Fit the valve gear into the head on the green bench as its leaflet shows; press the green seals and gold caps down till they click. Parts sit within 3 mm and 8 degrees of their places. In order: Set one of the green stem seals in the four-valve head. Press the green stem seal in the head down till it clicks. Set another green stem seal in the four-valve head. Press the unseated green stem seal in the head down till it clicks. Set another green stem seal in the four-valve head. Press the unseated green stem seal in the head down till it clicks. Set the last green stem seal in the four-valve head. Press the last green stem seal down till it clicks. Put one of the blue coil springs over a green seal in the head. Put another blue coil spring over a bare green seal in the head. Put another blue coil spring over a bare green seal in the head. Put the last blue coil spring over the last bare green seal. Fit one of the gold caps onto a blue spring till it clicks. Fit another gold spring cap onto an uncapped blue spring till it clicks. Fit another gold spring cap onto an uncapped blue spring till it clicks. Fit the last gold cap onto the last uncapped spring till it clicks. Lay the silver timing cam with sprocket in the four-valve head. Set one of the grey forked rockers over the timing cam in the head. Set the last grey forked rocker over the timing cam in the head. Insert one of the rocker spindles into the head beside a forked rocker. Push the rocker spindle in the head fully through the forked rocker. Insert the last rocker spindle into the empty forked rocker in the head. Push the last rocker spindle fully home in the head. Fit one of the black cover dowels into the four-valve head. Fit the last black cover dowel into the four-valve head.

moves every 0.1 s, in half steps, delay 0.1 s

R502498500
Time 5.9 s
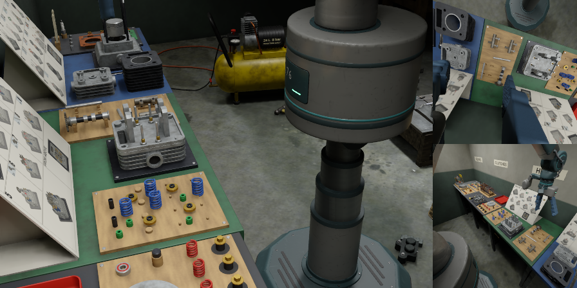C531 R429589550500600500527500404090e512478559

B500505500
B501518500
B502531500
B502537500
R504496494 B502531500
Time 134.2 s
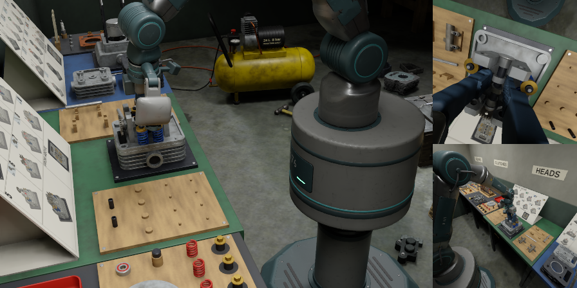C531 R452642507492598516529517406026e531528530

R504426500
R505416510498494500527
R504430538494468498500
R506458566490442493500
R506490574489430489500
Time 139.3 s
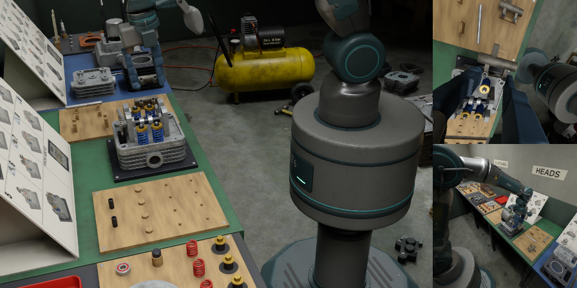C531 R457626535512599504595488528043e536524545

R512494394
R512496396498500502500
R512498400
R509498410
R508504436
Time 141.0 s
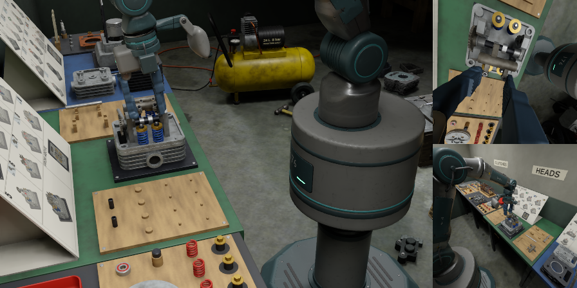C531 R461627498511599503595488528043e534526532

R500502500
R500510500502500500500
R502514500
R502516502
R502518502
R502518502
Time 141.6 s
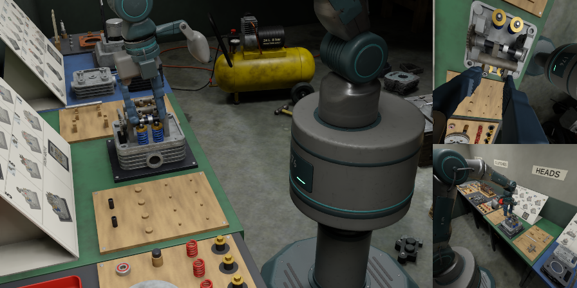C531 R461630498512599504595488528043e533527531

R502510500
hold
hold
R502498502500500500510
R502498502500500500505
hold
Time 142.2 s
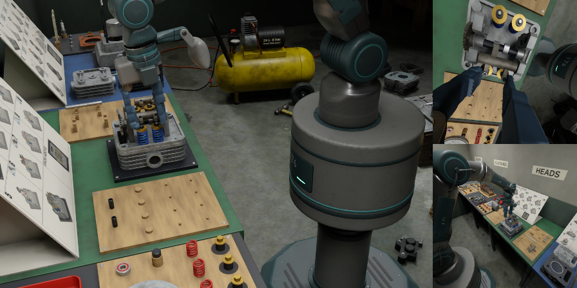C531 R461633498511599504595488528043e532528531

hold
hold
R502488500
R504476502
R503456510
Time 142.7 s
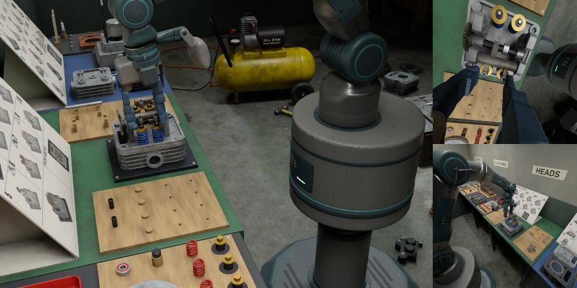C531 R461632498511599504595488528049e532528531

R499444524500498500504
R493460556
R487490585500500500500
R486512601
R486520603
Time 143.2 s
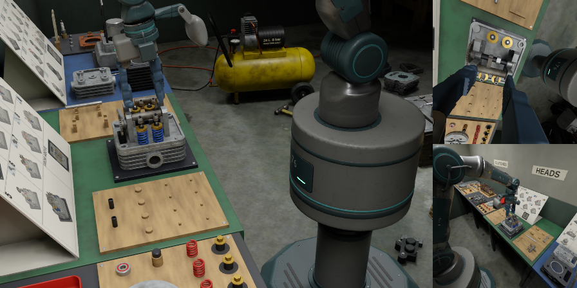C531 R459624508511599504595488529053e535525536

R486522601
R486522601
R486522601
R486522601
R486522601502502502500
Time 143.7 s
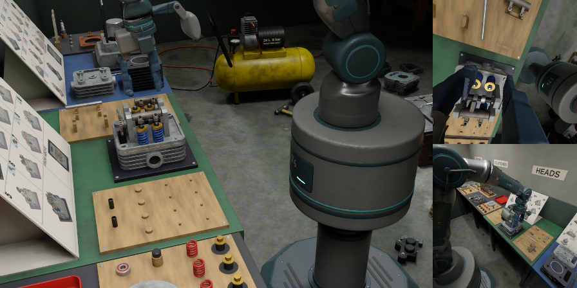C531 R455630535512599503595488528053e533525545

R486522601
R487526597
R487534591
R488550573
R493562552
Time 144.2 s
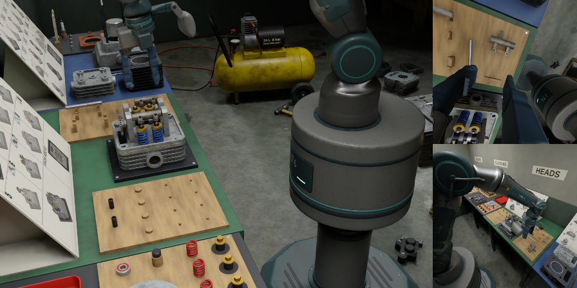C531 R450638562511599503595488528053e527528554

R499556526
R501538510
R502518500
R502504498500500500500
hold
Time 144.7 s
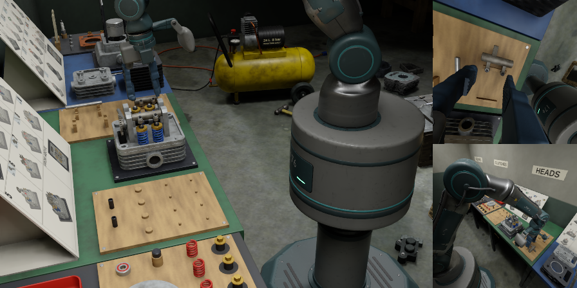C531 R449650569511599504595488528053e520533558

hold
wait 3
R502498496
hold
hold
hold
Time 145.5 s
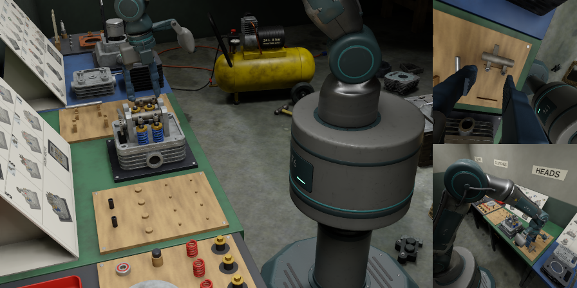C531 R449650569511599504595488528053e520533558

R504506498
R504518498498500500500
R504526500
R504526500
R504518498
R502508498500500500500
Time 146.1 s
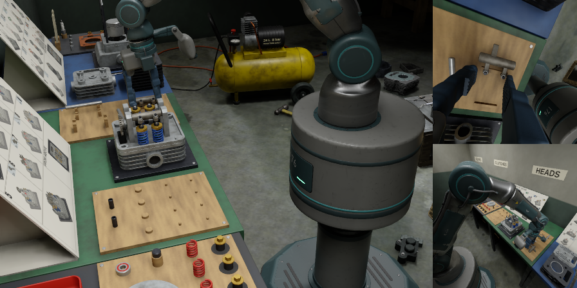C531 R449655569512599503595488528053e518534558

hold
R500500500
R500498498500500500483
R502498498
hold
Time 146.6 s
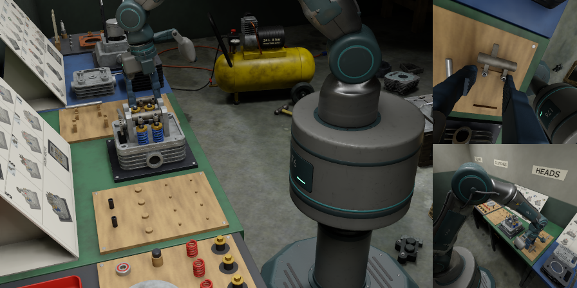C531 R449657569512599503595488528053e517535558

hold
hold
hold
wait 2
R502476494500502500500
R501454488500510500500
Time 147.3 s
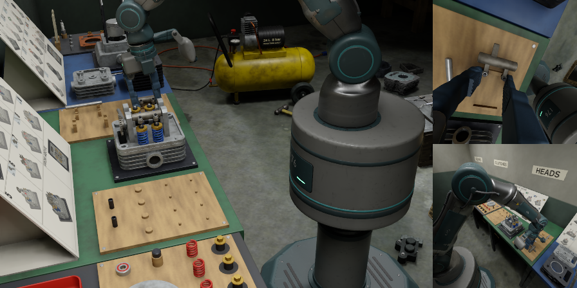C531 R449657569512599503595488528044e517535558

R497444474500534502500
R496448462500560500500
R496456458500572500500
R494464458500576500500
R496470460500578502500
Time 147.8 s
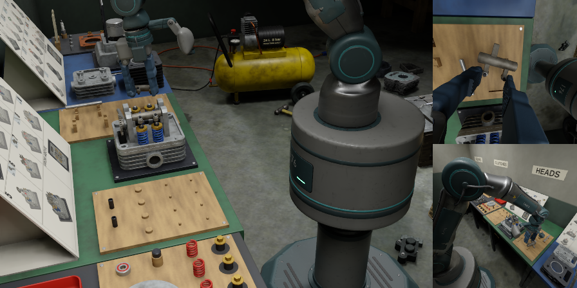C531 R448645562512599498599488490044e522531556

R496472462500576502500
R498474464498576500500
R496476464498576500500
R494476466500576500500
R496476468500578500500
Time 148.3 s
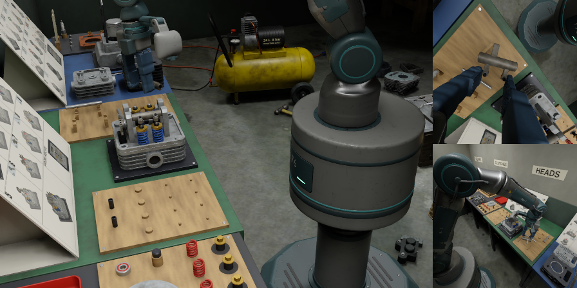C531 R447639552508599491568488428044e526529554

R496478468500578500500
R496478468500576502500
R496476468500576502500
R496476468500576500500
R496476468500576500500
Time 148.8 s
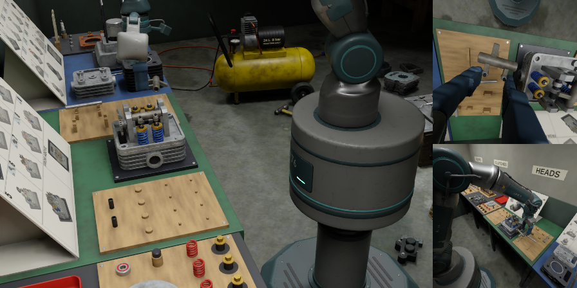C531 R445634543499599488504488401044e531526551

R496476468500576500500
R496474466498578500500
R496474464498578500500
R494474462500576500500
R494474460500574500500
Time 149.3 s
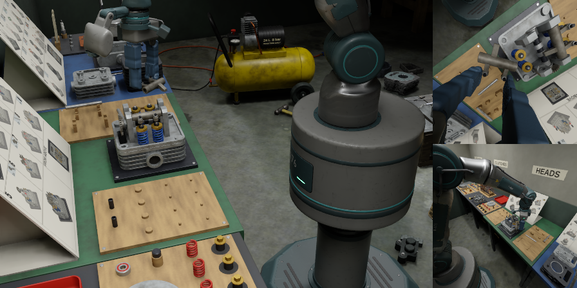C531 R444628534491599490438487422044e536524548

R495476454500572500500
R495484452500566500500
R496502464500544500500
R497518480498520500500
R500516494
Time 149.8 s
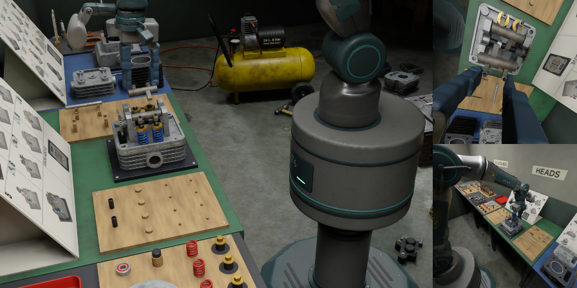C531 R442624523488599497406487470044e536524543

R502504498
hold
hold
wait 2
R502496502
hold
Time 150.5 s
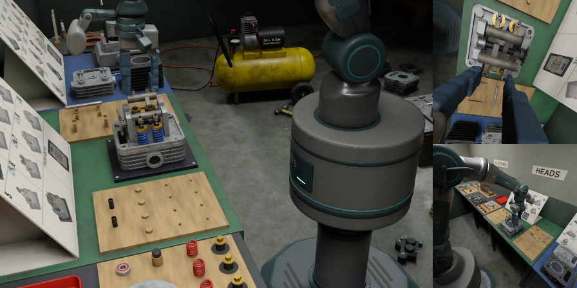C531 R441627522488599496405487472044e535524542

hold
hold
R502504500
R502510502
R502516502498500500500
R502516500
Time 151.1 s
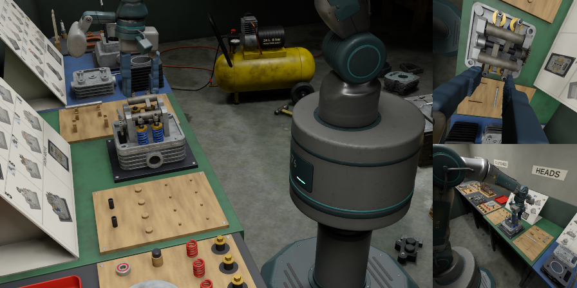C531 R441629522488599496405487472044e535525542

R504518500
R504518500
R502510500
hold
R502498500
